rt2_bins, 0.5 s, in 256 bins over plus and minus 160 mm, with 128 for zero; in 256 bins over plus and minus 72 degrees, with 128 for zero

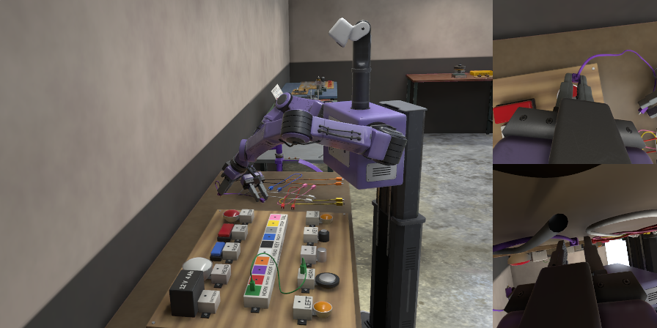R 351 -322 19, -21 81 -54, -97 -26 0, 32. L 538 -154 133, 45 -38 -81, -64 -76 0, 12. Base. Camera 746 1534 749, -17 -94 -29, -98 19 -4

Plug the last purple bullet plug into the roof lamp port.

0 128 128 128 128 128 128 255 128 128 128 128 128 128 255 128 128 128
